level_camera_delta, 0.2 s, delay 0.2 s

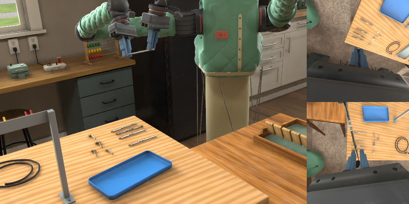R -124 305 1348, 14 86 -49, -66 -29 -70, 13. L -25 265 1270, -24 97 -2, -66 -18 -73, 5. Camera 1402, -2 36 93, 100 6 0

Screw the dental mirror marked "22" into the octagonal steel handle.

R501501502450518541500 L497500498535487472495
